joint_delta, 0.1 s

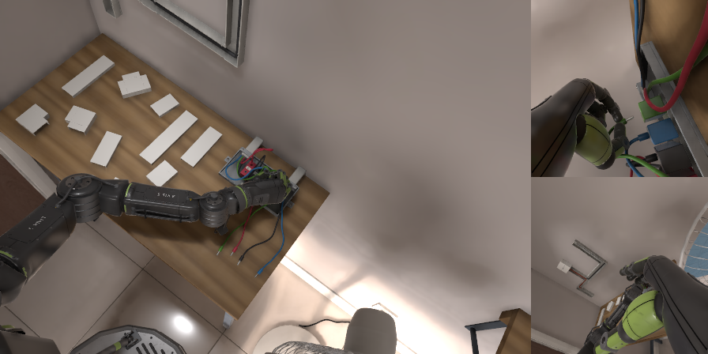R joints -6 69 40 139 -55 41 -109, 307 -169 384, -11 99 -1, 99 11 -1, 96, tips 15 -12 123, 21 106 124, 4 106 125, -13 107 122, -28 104 102. L joints 54 32 -63 82 -7 -41 -4, 709 198 69, 78 52 -34, -57 82 -7, 0, tips 18 -39 107, 19 -55 109, 7 -46 61, -10 -44 55, -23 -42 50. Torso joints 400. Base. Camera 321 -88 1043, 33 27 -90, 80 -59 11

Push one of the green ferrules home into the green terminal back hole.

L500501500499501501499500t501485490i502516490m500500501r500500501l501500500 B500500500
